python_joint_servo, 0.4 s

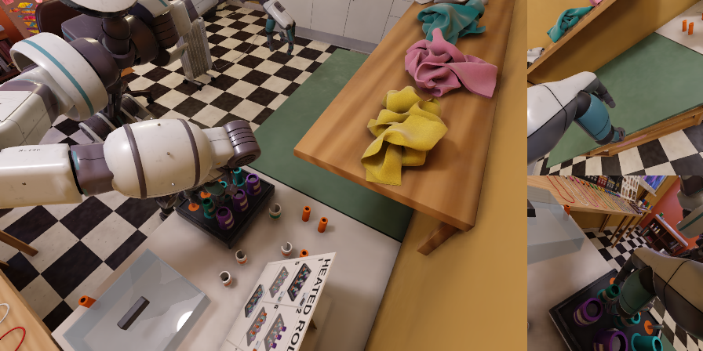R joints -35 137 63 108 123 -102 -144, 598 -222 103, 0 2 -100, -92 -38 0, 25, tips 22 26 153, 23 87 155, 9 55 80. L joints 135 104 -77 138 84 -76 35, 490 446 240, 0 0 -100, -100 0 0, 34, tips 21 -21 153, 21 -95 155, 9 -54 93. Torso joints 290. Base. Camera 960 -480 722, -33 53 -78, 87 50 -3
right.servo_j([-0.603, 2.400, 1.100, 1.877, 2.142, -1.789, -2.507])
right.gripper.move(0.025)
right.move_thumb(0.022, 0.026, 0.153)
right.move_index(0.023, 0.087, 0.155)
right.move_middle(0.009, 0.055, 0.080)
left.servo_j([2.361, 1.823, -1.352, 2.409, 1.465, -1.325, 0.608])
left.gripper.move(0.034)
left.move_thumb(0.021, -0.021, 0.153)
left.move_index(0.021, -0.095, 0.155)
left.move_middle(0.009, -0.054, 0.093)
torso.move(0.290)
base.move(0.000, 0.000, 0.000)

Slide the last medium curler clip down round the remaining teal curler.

right.servo_j([-0.571, 2.378, 1.114, 1.750, 2.355, -1.707, -2.258])
right.gripper.move(0.030)
right.move_thumb(0.022, 0.022, 0.153)
right.move_index(0.022, 0.092, 0.155)
right.move_middle(0.009, 0.054, 0.092)
left.servo_j([2.361, 1.821, -1.352, 2.409, 1.464, -1.326, 0.610])
left.gripper.move(0.033)
left.move_thumb(0.021, -0.020, 0.153)
left.move_index(0.021, -0.096, 0.155)
left.move_middle(0.009, -0.055, 0.092)
